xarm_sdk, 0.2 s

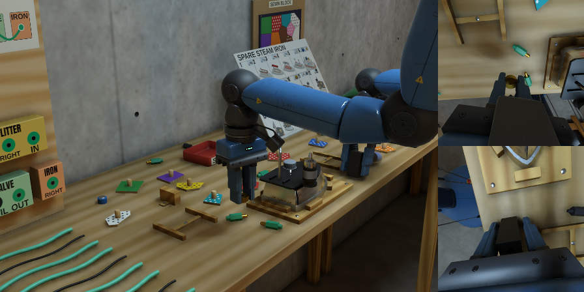R 469 -72 23, -4 23 -97, 98 18 1, 46. L 446 338 81, -1 -1 -100, -9 -100 1, 22. Base. Camera -305 1007 536, 73 -60 -33, -64 -77 -2
right.set_servo_cartesian([468.7, -72.3, 23.5, 179.7, -13.6, 100.7])
right.set_gripper_position(415)
left.set_servo_cartesian([446.3, 337.7, 81.3, 179.7, 0.4, -5.2])
left.set_gripper_position(202)
base.move(0.0, 0.0, 0.0)

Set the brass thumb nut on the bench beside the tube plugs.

right.set_servo_cartesian([469.1, -72.1, 23.6, 179.7, -13.6, 100.7])
left.set_servo_cartesian([434.3, 357.1, 61.0, 179.7, 0.4, -26.7])
left.set_gripper_position(149)
base.move(0.0, -0.1, 0.0)
